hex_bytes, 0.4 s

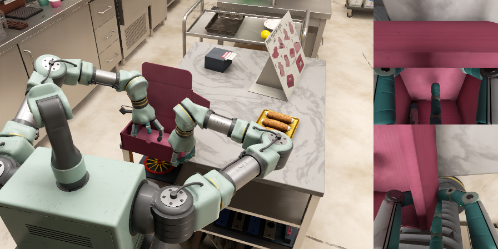R -30 843 854, -14 98 13, 54 18 -82, 10, tips 0 -16 142, 8 6 141, -10 9 142. L -145 845 981, 16 98 -7, -13 9 99, 65, tips 0 41 146, 35 -20 147, -35 -20 146. Base. Camera 867, 0 62 78, 100 0 0

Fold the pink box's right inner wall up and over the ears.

8118177EB96E6F2822FFF80080080080180E8138008008008008008008008008006CB8007EE802800800800800800800800800800
